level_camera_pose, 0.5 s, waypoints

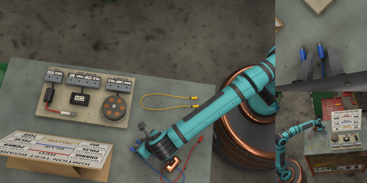R 34 1414 366, -34 90 28, 64 0 77, 28. Base. Camera 1436, 1 92 39, 100 -1 0
R508853342466590528564500577028 B500500500

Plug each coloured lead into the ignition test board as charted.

R508855342466590527564501577028
